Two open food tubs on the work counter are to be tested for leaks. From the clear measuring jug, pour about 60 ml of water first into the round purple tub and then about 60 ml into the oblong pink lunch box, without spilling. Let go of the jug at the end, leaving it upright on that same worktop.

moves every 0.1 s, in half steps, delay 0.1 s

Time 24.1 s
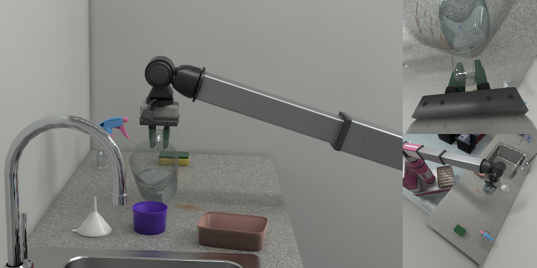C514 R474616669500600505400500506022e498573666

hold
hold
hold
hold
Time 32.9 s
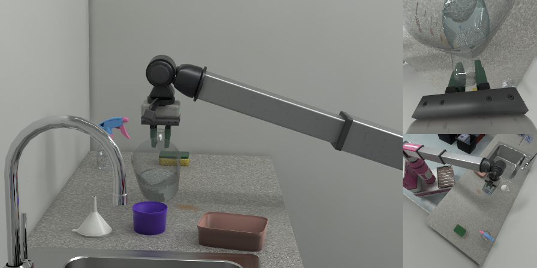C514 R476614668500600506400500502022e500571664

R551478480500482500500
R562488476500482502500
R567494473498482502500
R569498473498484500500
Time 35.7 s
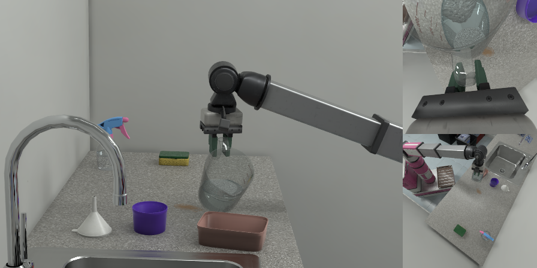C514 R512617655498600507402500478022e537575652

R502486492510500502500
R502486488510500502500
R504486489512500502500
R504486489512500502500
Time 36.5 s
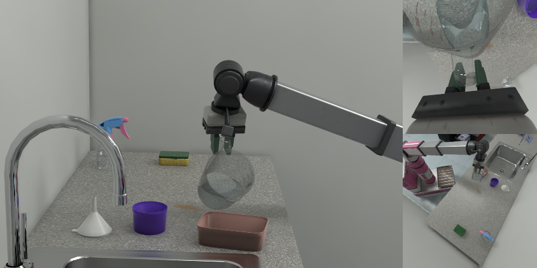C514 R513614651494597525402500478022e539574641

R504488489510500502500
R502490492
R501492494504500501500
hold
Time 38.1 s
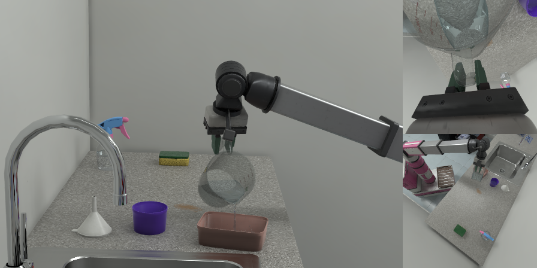C514 R513613650493595531402500478022e540573637

hold
hold
hold
hold
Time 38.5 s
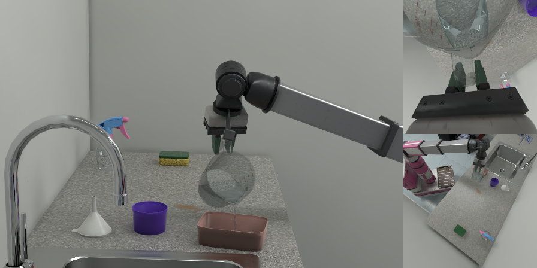C514 R513613650493595531402500478022e540573637

hold
hold
hold
hold
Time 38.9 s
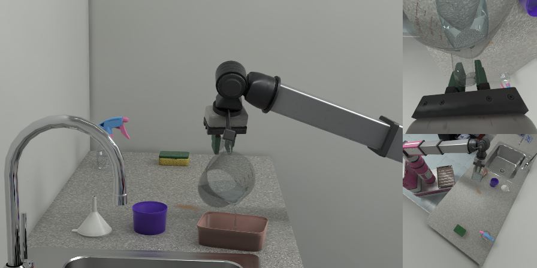C514 R513613650493595531402500478022e540573637

hold
hold
hold
hold
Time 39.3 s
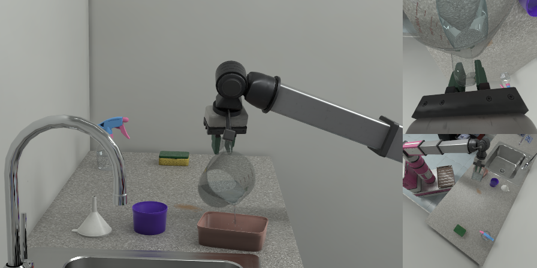C514 R513613650493595531402500478022e540573637

hold
hold
hold
hold
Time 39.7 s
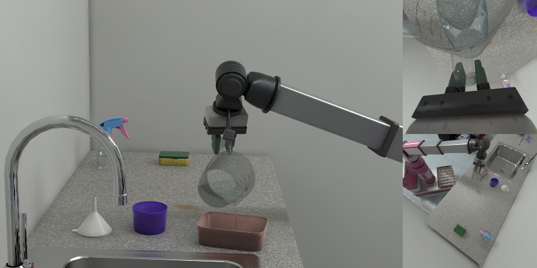C514 R513613650493595531402500478022e540573637

hold
R500498502496500499500
R499500506490500498500
R498504510484500497500
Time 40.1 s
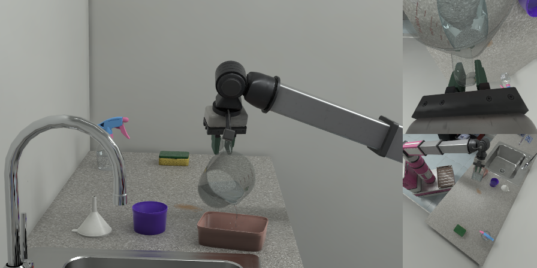C514 R513613651494596528402500478022e540574639

R500504510482500496500
R500506510484500497500
R499504506488500498500
R499502504492500498500
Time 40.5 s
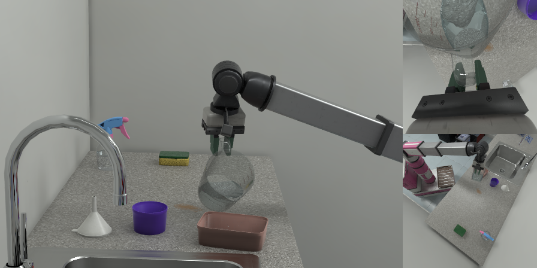C514 R513615653496598517402500478022e538574646

R502500502492500498500
R502500502494500499500
R500498502494500499500
R500498500
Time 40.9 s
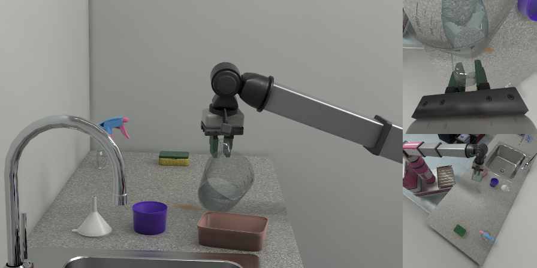C514 R512617654497599513402500478022e538575648

R500496500496500499500
R500492500496500499500
R497486505496502499500
R491482516494508499500
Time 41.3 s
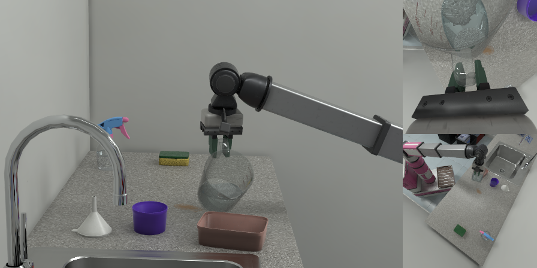C514 R512616655497599511402500479022e537575650

R482480527492512498500
R471484541488516498500
R465488554486520497500
R459496563484522499500
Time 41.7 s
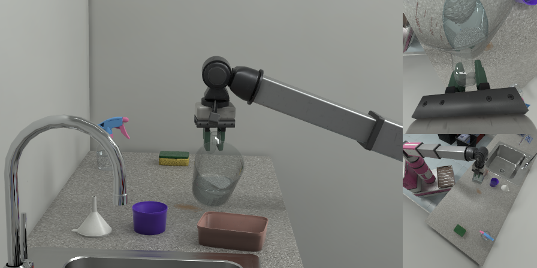C514 R506614663500600503401500490022e530572661

R456502567482522500500
R456506569480522500500
R456506569478522500500
R454506566475520501500
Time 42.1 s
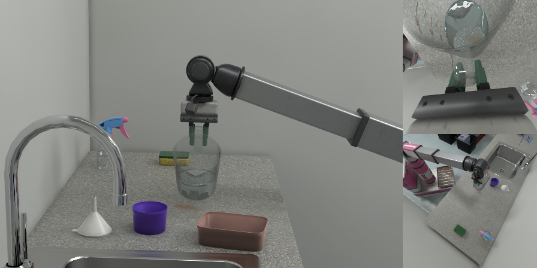C514 R495616679499599487400500508022e520574681

R454510566475518503500
R454514564473516505500
R457518561470512506500
R463518552468508506500
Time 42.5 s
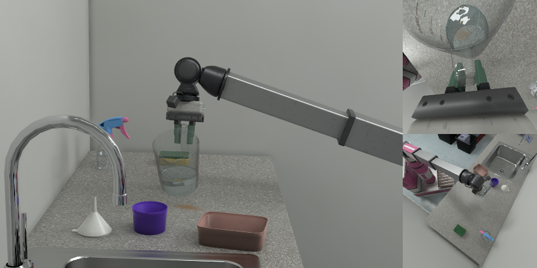C514 R487620691495595470402500518022e513579701

R469522545466504505500
R475526532466500507500
R481530523466500507500
R490534510468500508500
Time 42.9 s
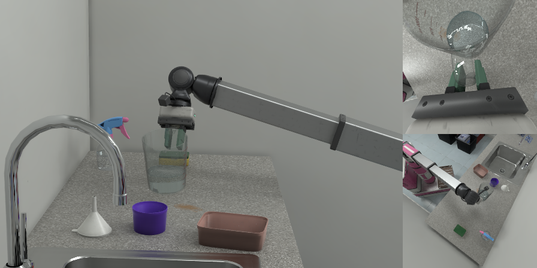C514 R481628699489583446402500520022e510590718

R495536503470500506500
R499532496479500504500
R501532496487500502500
R500526498
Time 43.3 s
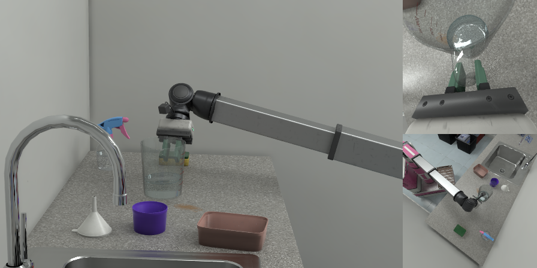C514 R480636699488576436402500519022e510601724

R500518500
R500510500
R502504498
R502500498498500502500
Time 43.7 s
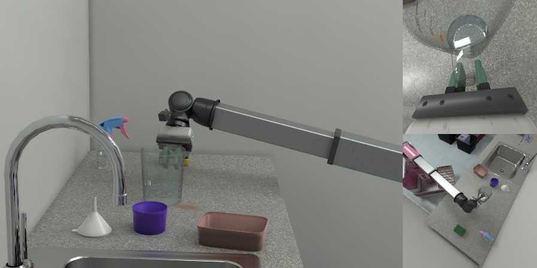C514 R480639699487575435402500520022e510605724

hold
hold
R500496498
hold
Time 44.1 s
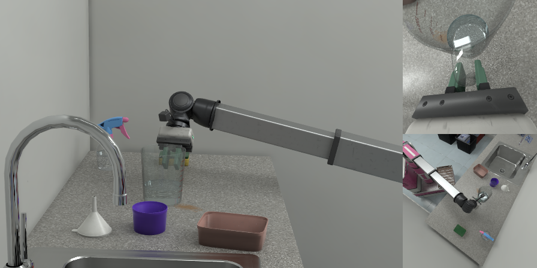C514 R480639699487575435402500520022e510605724

hold
hold
R500498498500500500535
hold
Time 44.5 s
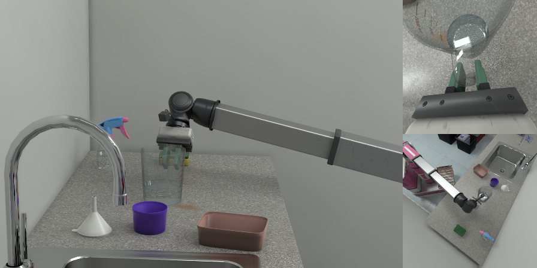C514 R480639699488575436402501519039e510605724

hold
R502496498
R502494500500500500509
R503492505
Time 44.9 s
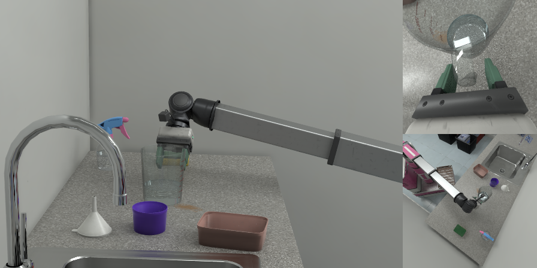C514 R480638700488575435402501519066e510605724

R503486515502500500506
R507474526506500501500
R509462536508500500505
R510454543509500498500
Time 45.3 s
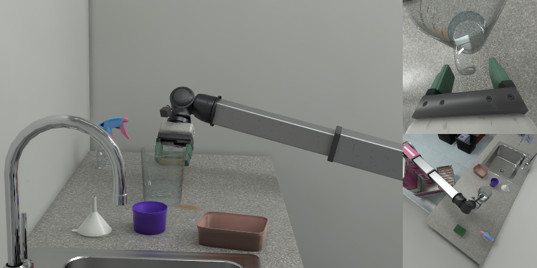C514 R482633706488578439402500520077e511600728

R509446545509500498506
R510442543509500498500
R510444541509500498505
R509448536508500500500
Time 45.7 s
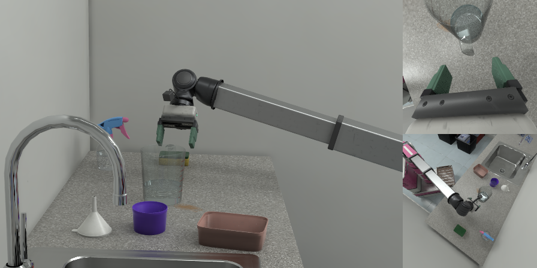C514 R483623714489581443402500520088e512588735

R508458530508500500506
R506472520
R502482509502500498500
R502490502
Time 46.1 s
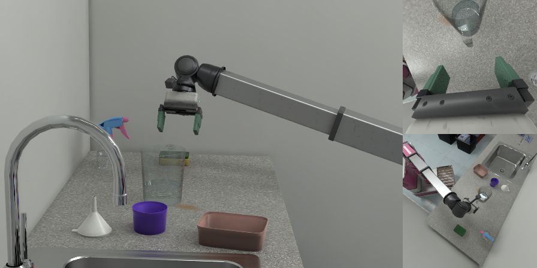C514 R484617719489583446402500520094e512582738

hold
hold
hold
hold
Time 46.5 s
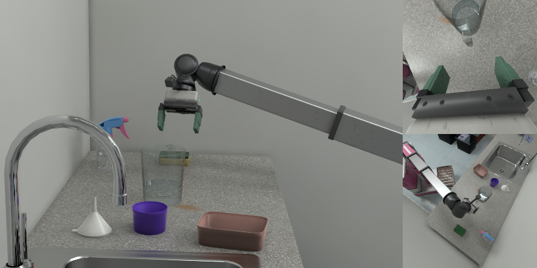C514 R484617720489583446402500520094e512581738

hold
hold
hold
hold
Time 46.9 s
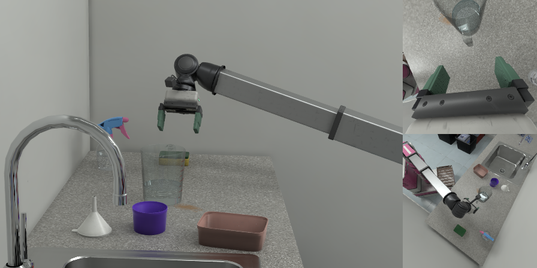C514 R484617720489583446402500520094e512581738

hold
hold
hold
hold
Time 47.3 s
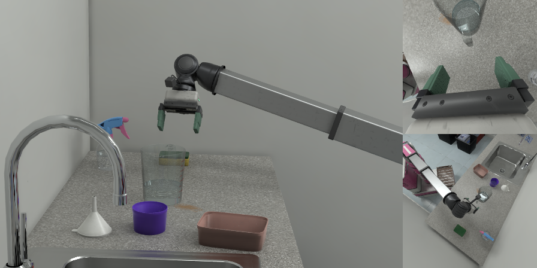C514 R484617720489583446402500520094e512581738

hold
hold
hold
hold
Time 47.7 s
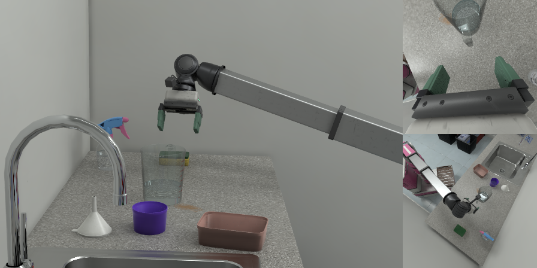C514 R484617720489583446402500520094e512581738

done
